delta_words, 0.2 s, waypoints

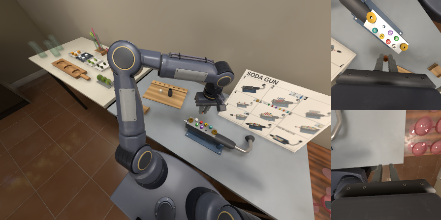R 512 437 -49, 0 100 0, 84 0 -54, 20. L 191 462 322, 0 100 0, -100 0 -4, 13. Base. Head 33 54. Camera 619, 0 81 58, 100 0 0

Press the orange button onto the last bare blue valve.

R right 0 L right 10 up 4 near 51 cw 3 close 13 B500500500
